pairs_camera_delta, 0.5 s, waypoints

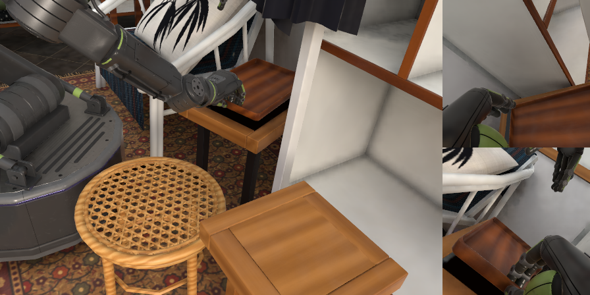R 12 -119 965, 25 43 87, 48 -83 27, 0, tips 15 39 123, 22 54 126, 5 54 125, -13 54 122, -28 50 109. L 57 -360 975, -7 81 58, -97 -20 15, 96, tips 15 12 123, 21 -106 124, 4 -106 125, -13 -107 122, -28 -104 102. Camera 832, 7 -81 -59

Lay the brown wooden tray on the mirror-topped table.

R: position x=+2 y=+21 z=+15 rotation rx=-1.0 ry=-0.3 rz=+1.2 thumb thumb_x=-1 thumb_y=+27 thumb_z=-13 index index_x=-3 index_y=-25 index_z=-14 middle middle_x=+0 middle_y=-11 middle_z=-6 ring ring_x=+1 ring_y=-5 ring_z=-2 little little_x=+0 little_y=+1 little_z=+0 | L: position x=+0 y=+0 z=+0 rotation rx=+0.0 ry=+0.0 rz=-0.1
